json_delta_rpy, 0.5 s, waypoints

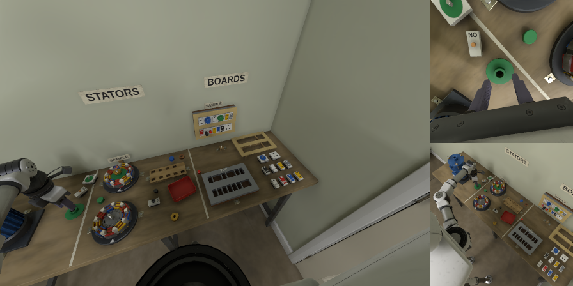R 690 449 58, -1 0 -100, -50 -87 1, 42. Base. Camera 249 -26 650, 69 -23 -68, -32 -95 0

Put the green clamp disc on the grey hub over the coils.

{"arm": {"position": {"x": 2.1, "y": 2.7, "z": -40.4}, "rotation": {"roll": 0.4, "pitch": -0.2, "yaw": 1.2}}}
